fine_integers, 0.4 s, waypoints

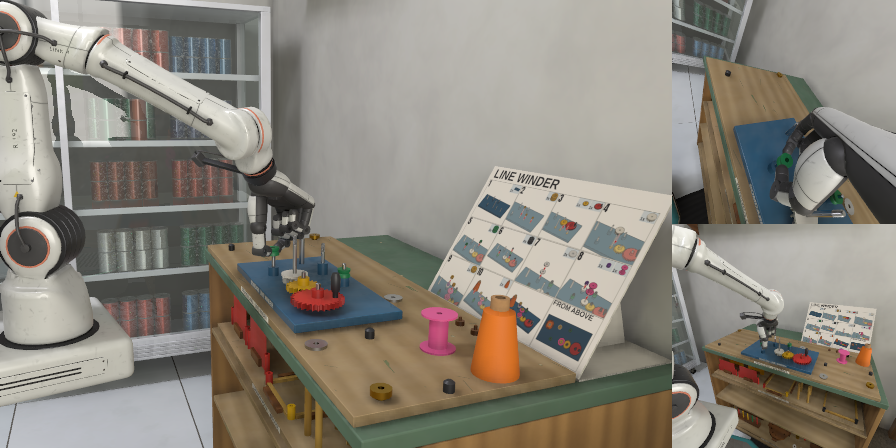R 475 -105 75, 0 0 -100, 88 48 0, 8, tips 25 46 154, 25 87 156, 9 64 89, -14 61 79, -31 60 72. Base. Camera -91 -1173 389, 55 81 -20, 83 -56 2
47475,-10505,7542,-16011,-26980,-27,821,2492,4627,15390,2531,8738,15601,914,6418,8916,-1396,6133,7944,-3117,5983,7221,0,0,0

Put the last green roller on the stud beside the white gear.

47424,-10541,5861,-15999,-26978,-22,0,2473,5062,15279,2623,8166,15393,916,6421,8907,-1421,6096,7954,-3045,5943,7273,-8,10,-1
